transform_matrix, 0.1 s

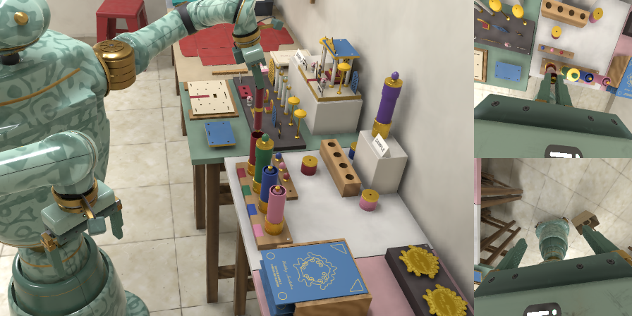R 434 -96 284, 0 0 -100, 0 -100 0, 110. L 304 529 327, 18 23 -96, 79 -61 0, 11. Base. Camera 990 -357 941, -51 60 -61, 74 67 4
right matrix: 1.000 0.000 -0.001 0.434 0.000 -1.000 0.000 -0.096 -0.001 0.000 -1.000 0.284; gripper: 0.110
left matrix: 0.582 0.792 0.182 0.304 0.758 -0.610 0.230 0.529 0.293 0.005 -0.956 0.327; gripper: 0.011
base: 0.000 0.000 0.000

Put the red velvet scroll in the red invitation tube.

left matrix: 0.586 0.792 0.170 0.309 0.759 -0.610 0.227 0.528 0.284 -0.003 -0.959 0.309; gripper: 0.000
